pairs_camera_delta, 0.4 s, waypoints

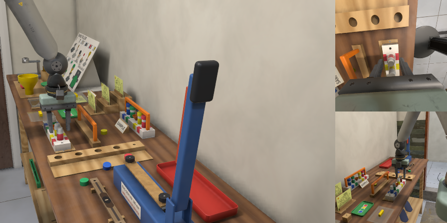R -371 56 1198, -5 94 33, -89 11 -45, 46. Base. Camera 537, 5 -94 -33

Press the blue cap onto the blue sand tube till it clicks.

position x=+38 y=-15 z=-37 rotation rx=+0.0 ry=+0.0 rz=-0.1 | base forward=-1 left=+0 turn_left=+0.0
